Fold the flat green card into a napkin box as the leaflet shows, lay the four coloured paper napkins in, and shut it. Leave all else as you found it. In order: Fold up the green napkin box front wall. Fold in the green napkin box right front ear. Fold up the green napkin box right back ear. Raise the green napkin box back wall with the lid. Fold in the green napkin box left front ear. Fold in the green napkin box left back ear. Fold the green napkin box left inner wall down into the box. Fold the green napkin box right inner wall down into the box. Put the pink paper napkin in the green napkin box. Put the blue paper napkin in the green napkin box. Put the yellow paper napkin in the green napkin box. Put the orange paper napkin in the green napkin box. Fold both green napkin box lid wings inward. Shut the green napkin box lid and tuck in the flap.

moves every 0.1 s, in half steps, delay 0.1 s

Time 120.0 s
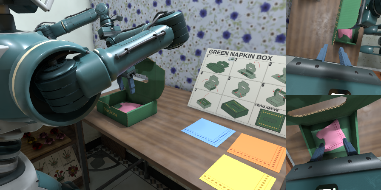C521 R482576458515598515572500430060e517510393 L466545505531590469429500429037e381521505

R574486423498502501500
R576488427
R584492436495502503500
R592498448493502504500
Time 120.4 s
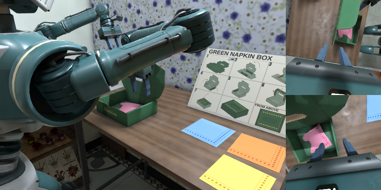C521 R499573442514598515571500430060e528509372 L466545505531590469429500429037e381521505

R599506460492502507500
R603510472490502507500e512516450
R604512478489504508500
R603510481489504506500
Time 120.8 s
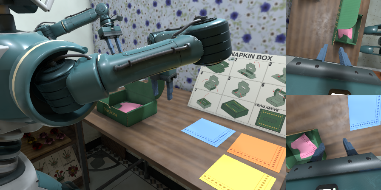C521 R520574434509599509570500429060e532513357 L467545505531590469429500429037e381521505

R602510479489504506500
R602512479490502507500
R592522482490502507500
R577534486491502505500e502516512
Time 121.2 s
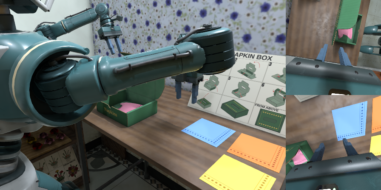C521 R542577430503600502569499427060e533517354 L466545505531590469429500429037e381521505

R545548491e502516512
R517554498e503520505
R502538499e502514499
hold
